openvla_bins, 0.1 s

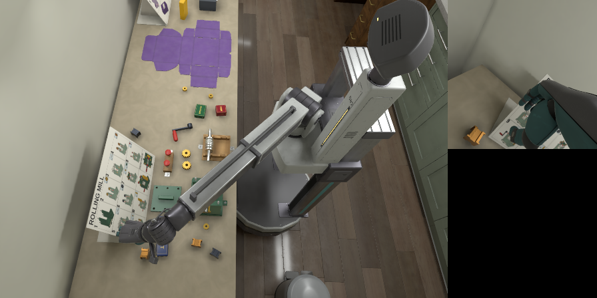R -333 333 1116, -14 38 91, -99 -12 -10, 43, tips 15 19 122, 21 77 123, 4 76 123, -13 78 119, -28 79 107. Base. Camera 1370, 6 -47 -88

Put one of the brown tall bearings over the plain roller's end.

129 139 140 126 130 128 120 128 128 128 128 128 128 128 128 128 128 128 128 128 128 128 128 128 128
